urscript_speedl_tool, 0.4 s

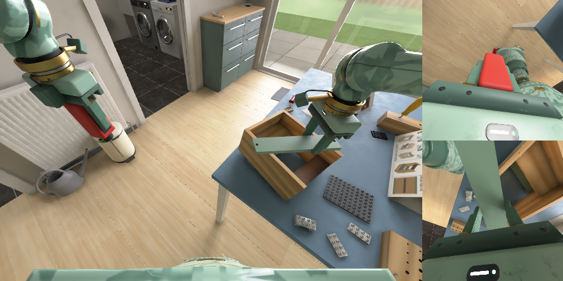R 287 348 287, 0 100 0, -6 0 100, 49. L -273 258 273, 2 100 1, 96 -2 -26, 42. Base. Head 0 50. Camera 635, 0 77 64, 100 0 0

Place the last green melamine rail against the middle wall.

speedl(in_tool([-0.064, 0.201, 0.076, -0.07, 0.03, -0.61]), a=5) # right
rq_move(164) # right
speedl(in_tool([0.000, 0.000, 0.000, 0.00, 0.00, 0.00]), a=5) # left
rq_move(181) # left
set_base([0.000, 0.000, 0.000])
set_head([0.00, 0.00])
